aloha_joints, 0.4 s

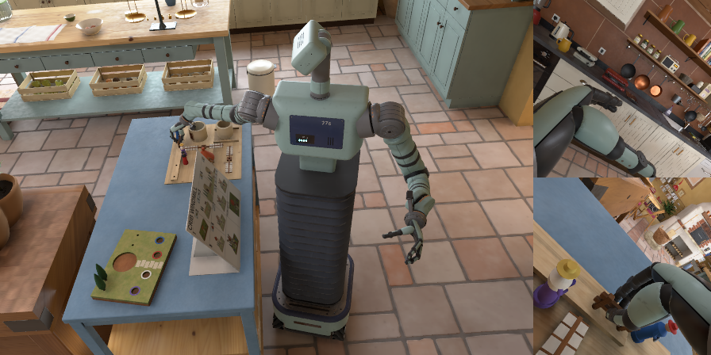R joints -43 25 83 53 86 -57 -26, -255 -735 890, 1 -5 -100, 26 -97 5, 8, tips 13 28 104, 18 48 106, 3 48 105. L joints -11 26 11 130 52 -37 86, 427 288 1145, 65 -76 -9, -76 -65 -2, 81, tips 13 10 103, 18 -89 104, 3 -89 105. Torso joints 379. Base. Camera 1208 140 2134, -70 -21 -68, -23 97 -6
[-0.195, 0.456, 0.189, 2.269, 0.909, -0.652, 1.502, 1.00, 0.013, 0.010, 0.103, 0.018, -0.089, 0.104, 0.003, -0.089, 0.105, -0.753, 0.444, 1.444, 0.924, 1.506, -0.999, -0.450, 0.10, 0.013, 0.028, 0.104, 0.018, 0.048, 0.106, 0.003, 0.048, 0.105, 0.379, 0.000, 0.000, 0.000]

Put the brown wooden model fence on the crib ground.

[-0.195, 0.456, 0.189, 2.270, 0.908, -0.653, 1.502, 1.00, 0.013, 0.010, 0.103, 0.018, -0.089, 0.104, 0.003, -0.089, 0.105, -0.753, 0.444, 1.445, 0.923, 1.507, -0.999, -0.451, 0.00, 0.012, 0.032, 0.104, 0.018, 0.044, 0.105, 0.003, 0.045, 0.106, 0.379, 0.000, 0.000, 0.000]
